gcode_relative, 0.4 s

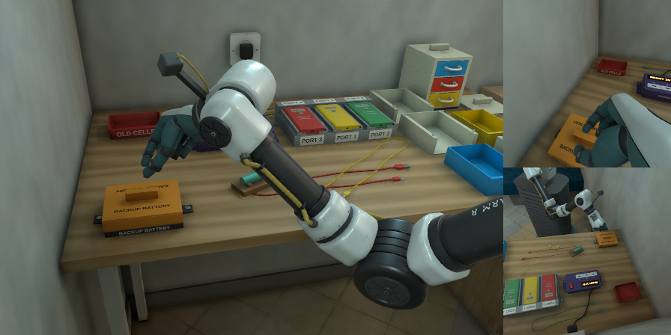R 624 -334 119, 50 37 -78, 57 -82 -2, 11, tips 16 27 124, 16 63 124, 6 44 74, -10 40 66, -21 39 59. Base. Camera 295 198 467, 24 -83 -50, -96 -29 2

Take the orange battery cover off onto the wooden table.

G91 G1 X5.8 Y-24.8 Z-9.1 A3.3 B-4.9 C-8.4 S14.4
M100 (thumb) -1.0 -5.3 2.2
M100 (index) -0.7 6.7 1.8
M100 (little) -0.1 0.1 1.0
